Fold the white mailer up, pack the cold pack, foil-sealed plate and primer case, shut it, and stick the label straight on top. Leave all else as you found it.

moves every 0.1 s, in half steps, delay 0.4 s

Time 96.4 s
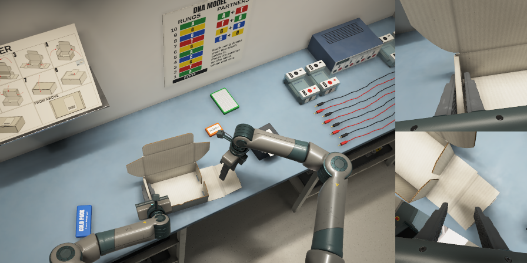C559 R557905445484598492578517561056e644841417 L471916434474553581595499530014e414863343

hold
hold
hold
R500498498
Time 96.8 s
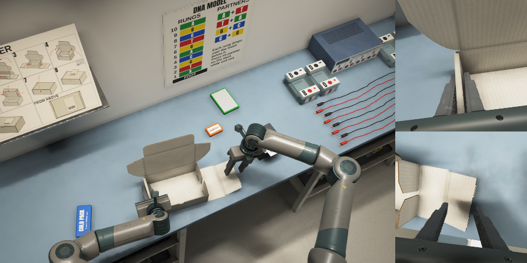C559 R561910449480598493592521532056e650844415 L471917434475558577595500531014e414861343

hold
hold
hold
R499498496 L497498497
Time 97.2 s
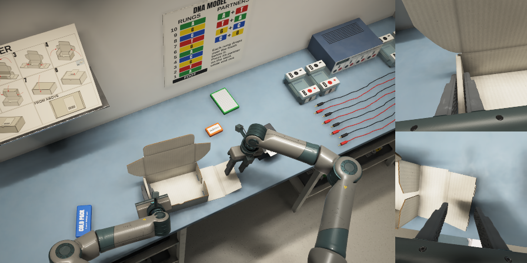C559 R561909449480598493592521532056e651843415 L471916434473556579595500532014e415861343

L495498497
hold
hold
hold
hold
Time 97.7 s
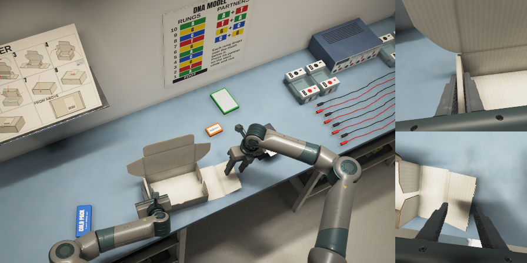C559 R561909448480598493592521532056e651843415 L470916434473555579595500532014e414861343

R494528499496502511500 L500498498500500500494
R487552499494504520500
R485564497494504518500
R483550496497502513500 L502498500
R480512493498500507500 L502498500500500500497
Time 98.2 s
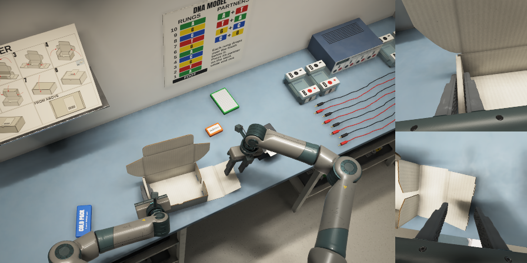C559 R561909448480598493592521532056e651844414 L470916434473555579595500532013e414861342

R477480489
R477464489501500498500
R477464489502500493496e466472514
R471468489503500495500
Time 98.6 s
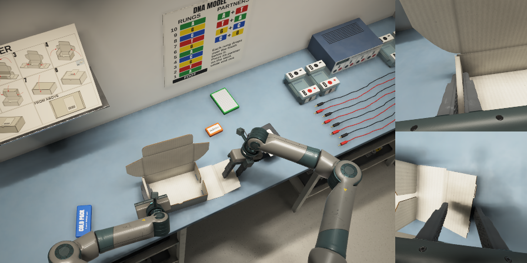C559 R559918448471595490590531529056e653851414 L470916434473555579595500532009e414861342

R468470487500500502483
R475478490499500504500
R486486493499500504464 L501498498
hold
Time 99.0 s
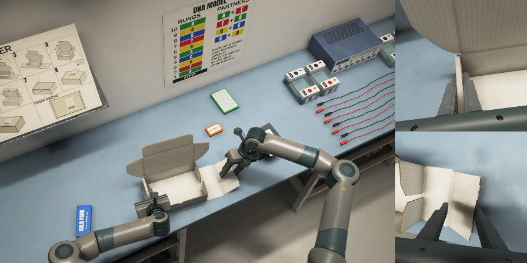C559 R555914447472596491591529530053e649847415 L470916434473555579595500532009e414861342

R497496497500500500500
R501496498
R500492498501502496500
R497480497502502493500
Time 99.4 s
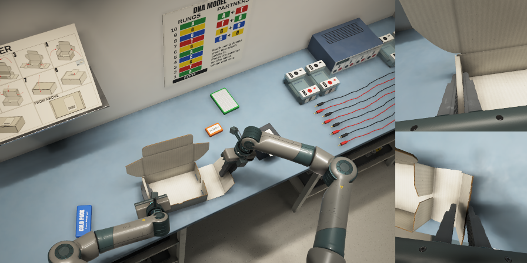C559 R551910446471595491590530530006e648846416 L470916434473555579595500532009e414861342

R493470498504502489500
R486456493505502485500
R477448491506500482500
R466442488507500478500
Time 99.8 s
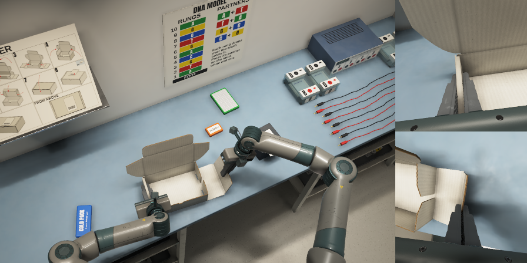C559 R551910446471595490590531530002e647846416 L470916434474555579595499532009e414861342

R457442484509500477500
R448444480509502477500
R441450477509502477500e400446512
R437460476507502478500e399454508
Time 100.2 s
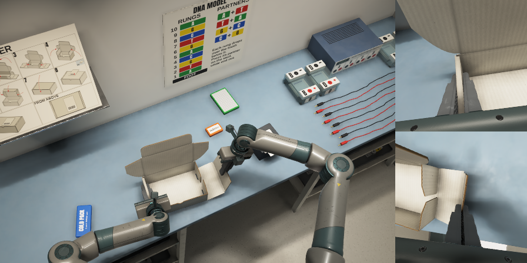C559 R548903445479597493592522531002e640839418 L470916434474556579595499532009e414861342

R437470476507502480500e396458504
R441480477506502482500
R450488481505502486500
R464492486504500491500
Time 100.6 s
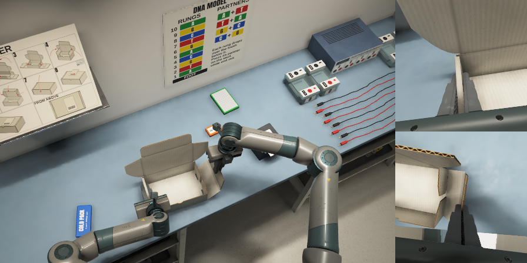C559 R540895442492600497595508532002e625830420 L470916434474555579595499532009e414860342

R477496491
hold
R497498497500502500500
R500498498
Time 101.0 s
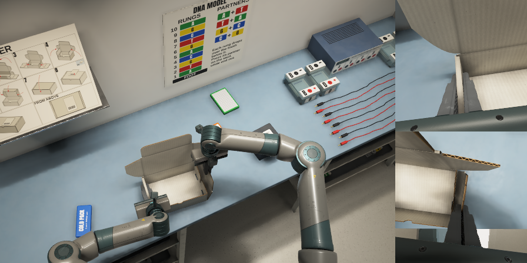C559 R531892439503600501595497532002e611826420 L470916434474556579595499532009e414860342

hold
hold
R511496502498502507520
R524490507498502511500
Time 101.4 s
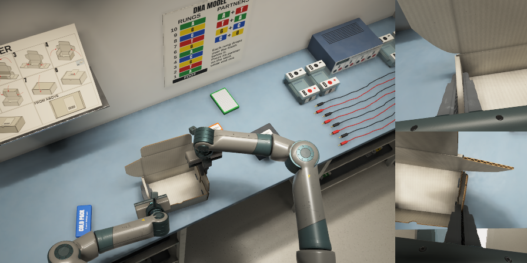C559 R529892438505600502595495532002e609826420 L470916434473555579595500532009e414860342

R547482517503502512500
R569474529509500510500
R593470546516500508500
R611472558520500507500e618492484
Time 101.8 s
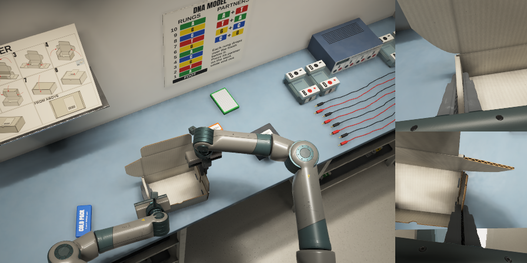C559 R529891439504600501595496532019e611826420 L470916434474555579595499532009e414861342

R623486569522500507500e626500478
R625506575523500509500e622516477
R610536574521500511500e616540476
R590564567520500514500e607552474
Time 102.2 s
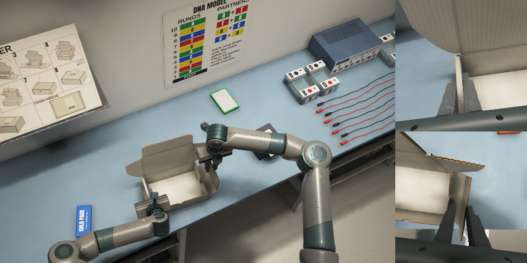C559 R538888443499600505595500531022e622826420 L470916434473555579595500532009e414861342

R558586552518500516500
R523592536516502517500
R481566515513502520500
R446528497509502520500
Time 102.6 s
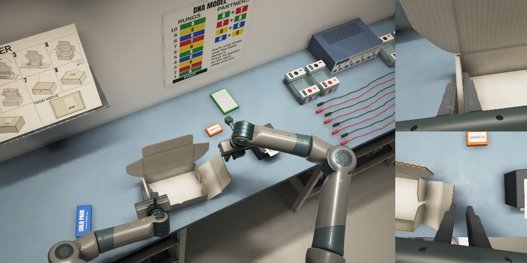C559 R559890456492598519595501531022e647829415 L470916434473555579595500532009e414861342

R424488483507502521500
R415464473503500520524
R411452470501500522500e468492512
R406452469499500523500
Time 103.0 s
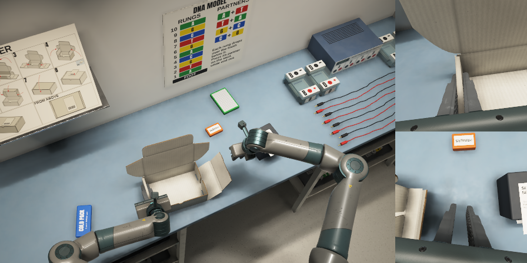C559 R563903462483595527595508531022e654838413 L470916434473555579595500532009e414861342

R402464468500502525500
R399480467502502526500
R402498468506504525500
R409510470514506523500
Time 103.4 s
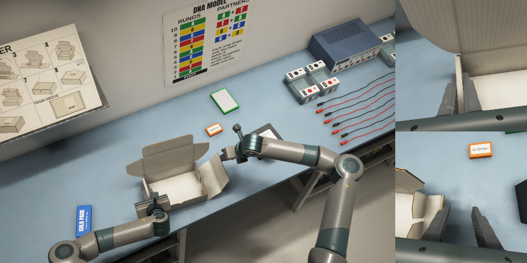C559 R549898458472592529593519531046e649837415 L470916434473555579595500532009e414861343

R422522475519508518500e460532514
R434532481524510515500e456534513
R447538486529510510500
R456542490536512506500
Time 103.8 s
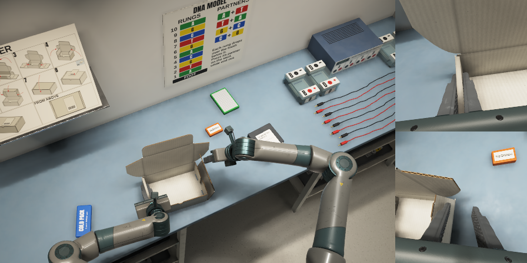C559 R533895454460586531590531530046e643840417 L470916434473555579595500532009e414861342

R468542495543510498500
R479544499547510489500
R490544500549510480500
R499542502550508476500
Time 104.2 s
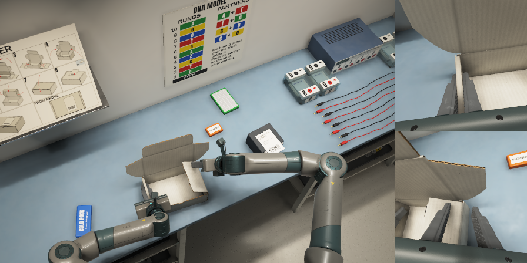C559 R523900451456578545590533529045e636846419 L470916434473555579595500532009e414861342

R504540501543506473500e425526506
R509536504535502475500
R518526508524502482500
R525518510516502488462
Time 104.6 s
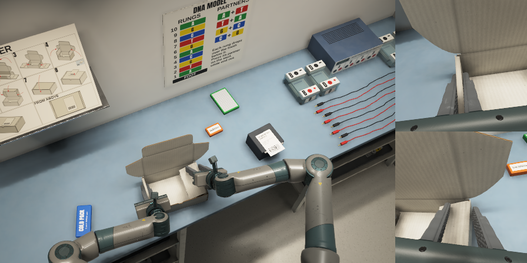C559 R519907451464566566593520531046e625853421 L470916434473555579595500533009e414861343

R525512508
R520506507
hold
R509508502
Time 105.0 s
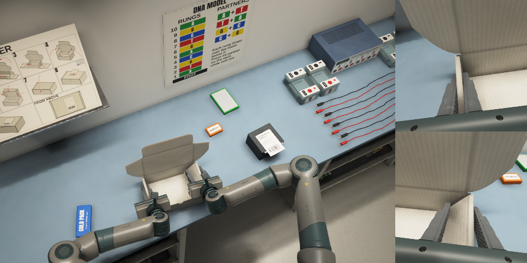C559 R520913452472556578595503532046e618856421 L470916434473555579595500533009e414861343

R504508501499502494500
hold
hold
R502508501499502496497
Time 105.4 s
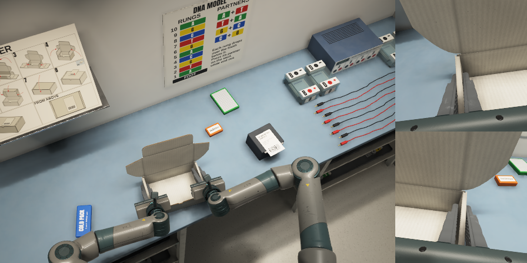C559 R522913453472554580595502532011e621857421 L470916434473555579595500532009e414861343

hold
hold
hold
R502520501 L499494506500502500525
R502532501500502498500 L498486511498502500500
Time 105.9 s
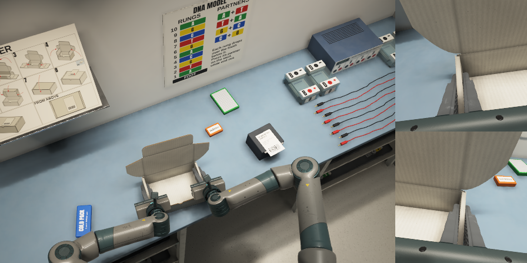C559 R523913453472553580595501532009e620857421 L470916434473555579595500532009e414861343

R501544504504502499500 L500464502485502495500
R501554504506502501500e486540495 L504440489467500489500
R499552506509502502503e486538495 L510418473449500483500e496416507
R501550506509502504497 L515404459440500480500e502428510
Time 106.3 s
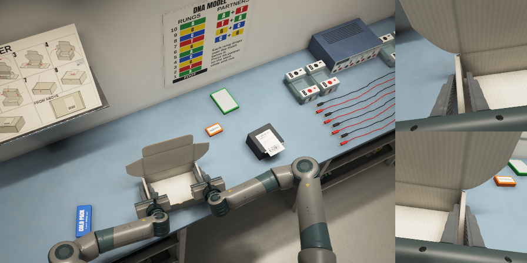C559 R523913453472553580595500532009e620857421 L470915434474555579595500532034e414860343

R501552506511502504500 L503408436446502482500e487450487
R502552508515502505504 L479420412466502488500
R500554508 L434448405480502493500
L389478415486504495500
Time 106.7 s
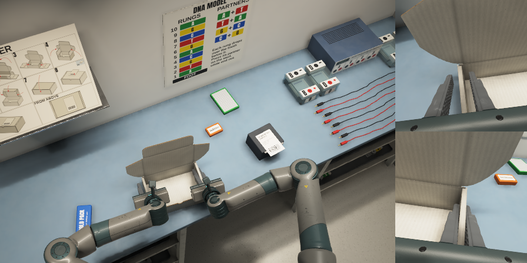C559 R522916453473553580595500532009e620859421 L470903431478573565595500532034e413849343

R504542509515504503500 L358500429476508495500
R506528507508504500500 L341514439466512494540
R507512504504504499500e493526496 L340516444455516492540e457482399
R507494502502504500520e494490501 L342516443450518489540
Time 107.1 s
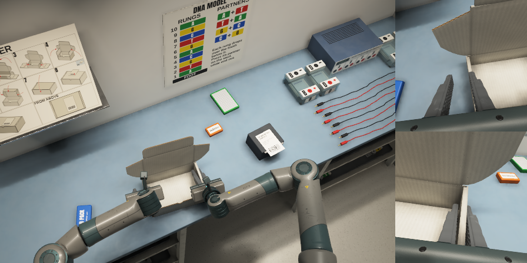C559 R522917452472553580594501533014e620859421 L466893419483583553595500531034e409844338

R503478505508504500500e492490502 L344518441448520490511
R502472508e492486502 L348522440450520489500
R505458495498502499500e499472502 L374544446453520491500
R508440484478500493500e503440503 L410566460457518492500
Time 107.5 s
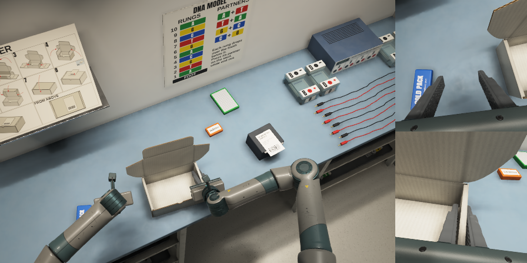C559 R522918452473558577595501533013e620859421 L440896409489592537597502524082e398844318

R513416470456502486500e509426504 L449566477468512495500
R517402459440500480500e507434502
R532400451429500478500e512436499 Le504506516
R554406450425498477496
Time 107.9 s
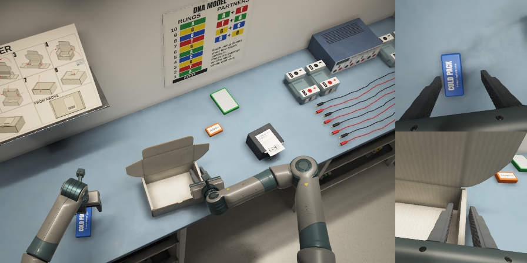C559 R523912452475560576595499531034e620853421 L415902400499600508599500511084e396842311

R580424464425500477500 L501500498
R599446483425500477500
R604464498429500478500
R598476507436500480500
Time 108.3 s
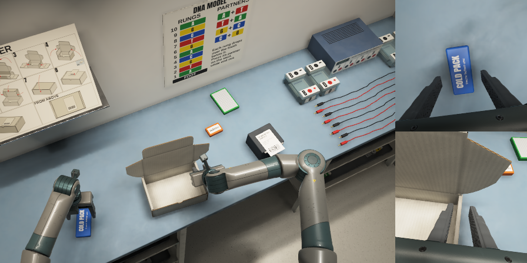C559 R527897446485585550595499531030e622842421 L411908398500600500600500509084e397843314

R573484505452500487500
R544490502471500492500
hold
R508498498
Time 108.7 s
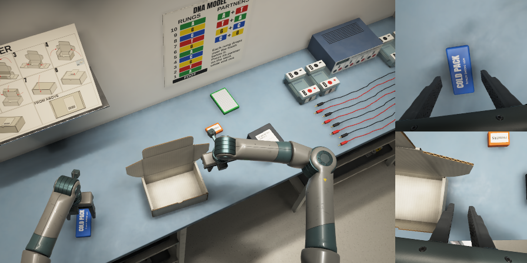C559 R543890444496599512595500531030e628836420 L412908398500600500600500509084e397844314

hold
hold
hold
hold
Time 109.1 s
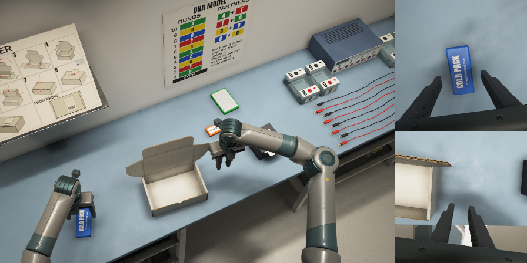C559 R548889445499600499595501531030e629836420 L411908398500600500600500509084e397844314

R504500499 L504498499
R504500501 L506498499
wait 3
L502502500
L500528500500502500500
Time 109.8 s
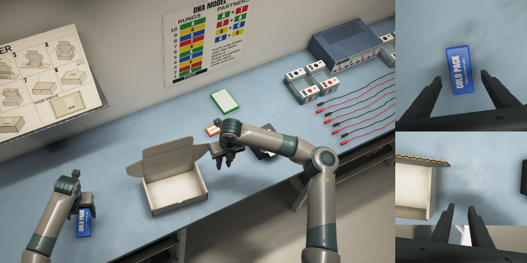C559 R549889445500600500595500531030e629836420 L412908398500600500600500509084e397844314

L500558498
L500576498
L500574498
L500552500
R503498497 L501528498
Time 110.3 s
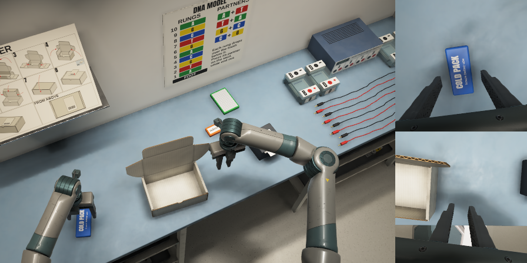C559 R549889445500600500595500531030e629836420 L412910398500600500600500508084e397845314

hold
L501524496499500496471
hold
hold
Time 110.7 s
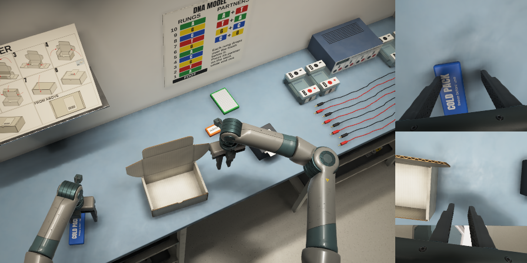C559 R549889445500600500595500531030e629836420 L411919399499600500600501508084e397849314

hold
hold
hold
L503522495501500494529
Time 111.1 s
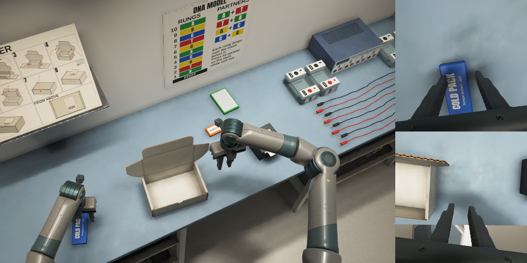C559 R549889445499600500595501531030e629837420 L411919399497600500600503508055e397849315

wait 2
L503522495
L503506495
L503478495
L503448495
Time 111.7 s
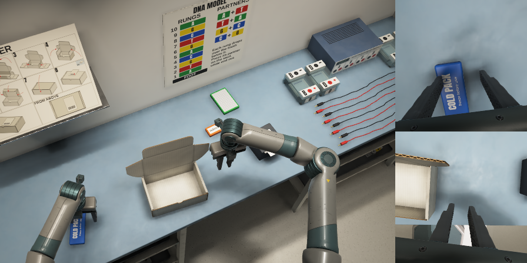C559 R549889445499600500595501531030e629837420 L411919399497600500600503508084e397849315

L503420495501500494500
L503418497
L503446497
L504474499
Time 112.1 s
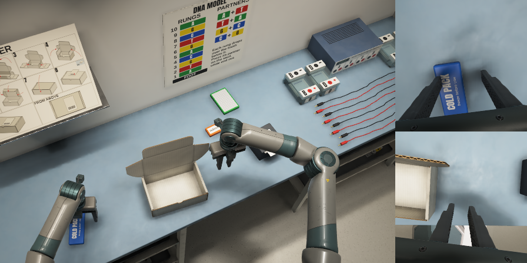C559 R549890445500600500595500531030e629837420 L411918399498600500600502508084e397848315

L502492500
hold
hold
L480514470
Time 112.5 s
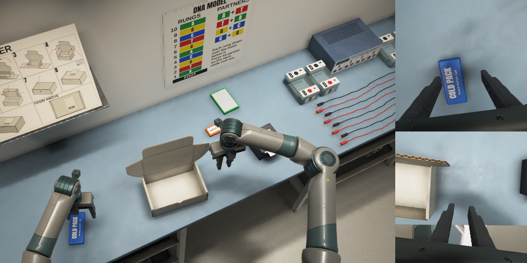C559 R549889445500600500595500531030e629836420 L412907398500600500600500508084e397845314

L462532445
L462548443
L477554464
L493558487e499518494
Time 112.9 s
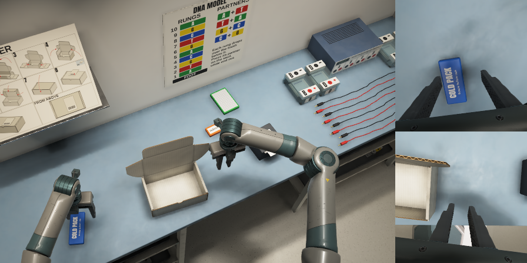C559 R549889445500600500595500531030e629836420 L411908398500600500600500507084e397845314

L501560498
L502546500
L501526498
hold
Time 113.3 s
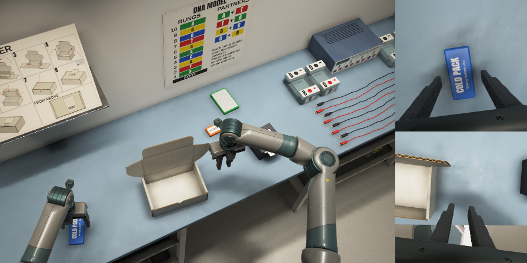C559 R549889445500600500595500531030e629836420 L406916391500600500600500508084e395848306

L501500498
hold
L502496500500500500470
hold
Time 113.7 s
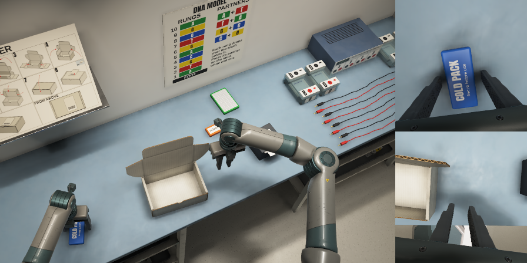C559 R549889445500600500595500531030e629837420 L406922391500600500600500508084e395850306

hold
hold
hold
L503498497500500500496
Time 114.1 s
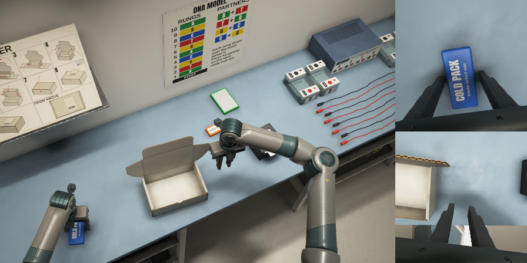C559 R549889445500600500595500531030e629837420 L406922391500600500600500508057e395850306

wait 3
L502478500
L502454500
L502416500500508500500
L509386502500518500500
L533370511500536500500
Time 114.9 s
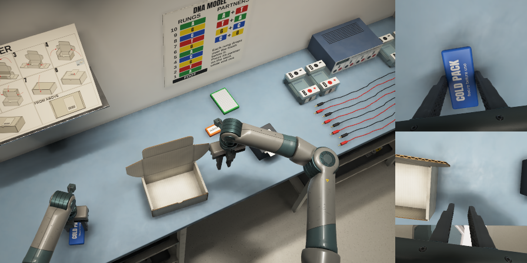C559 R549889445500600500595500531030e629837420 L406922391500600500600500508058e395850306

L565372522500550500500e515446544
L605404536500562500500
L635442548500566502500
L655474555500568500500
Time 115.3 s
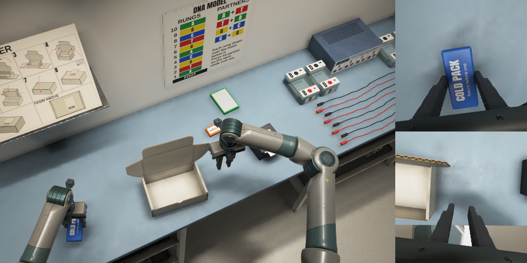C559 R549889445500600500595500531030e629837420 L407907391500600500600500499058e395845307

L662492558500568500500
L664498557500568500500
L664500557500568500500e561494611
L664500557500568500500
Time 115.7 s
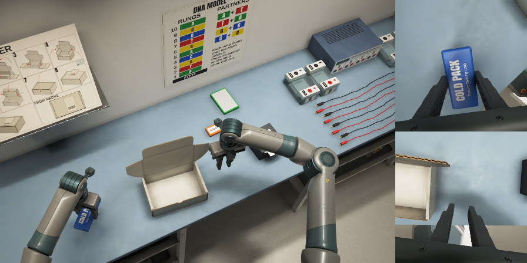C559 R549889445500600500595500531030e629837420 L426895398500600500593500464058e399839318

L664500557500568498500
L664502557500568498500
L664502557501566498500
L664500557502556500500e604498607
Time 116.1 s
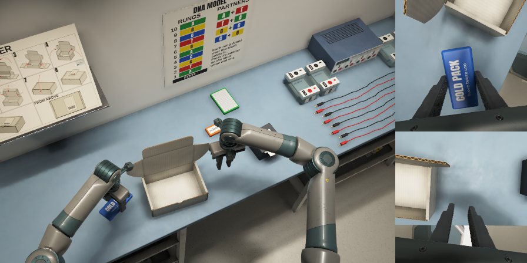C559 R549889445500600500595500531030e629837420 L452895408499600500573500432058e408838336

L661500556502542500500e611494601
L648498551502526500500
L628500543
L585498527
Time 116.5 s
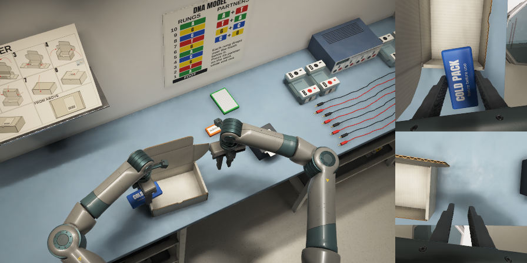C559 R549889445500600500595500531030e629837420 L479896418500600499543499410058e423838354

hold
L513498503
hold
hold
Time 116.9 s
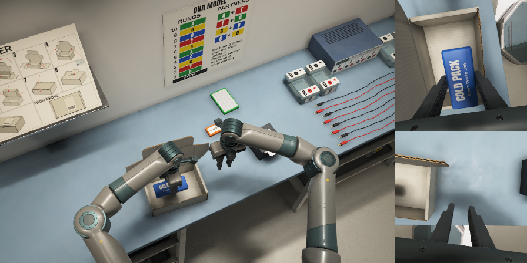C559 R549890445499600500595501531030e629837420 L501896425500600500532500405058e439837367

hold
hold
hold
L497498495
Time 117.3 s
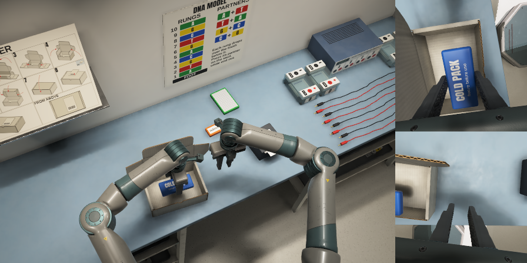C559 R549889445500600500595501531030e629837420 L502896426500600500532500405058e441838368

hold
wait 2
L500496498
hold
hold
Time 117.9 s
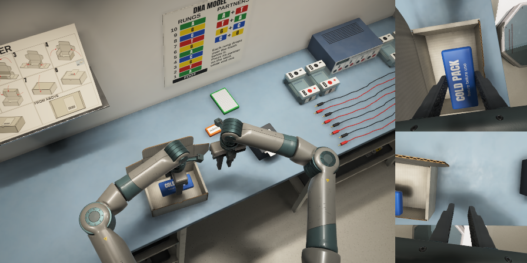C559 R549889445499600500595501531030e629837420 L502896426500600500532500405058e440838367

L496506509504500501500
L491522521507500502500
L488554528509500504500
L490582527509500504500
L493606520
L495612514e505562503
L496594507
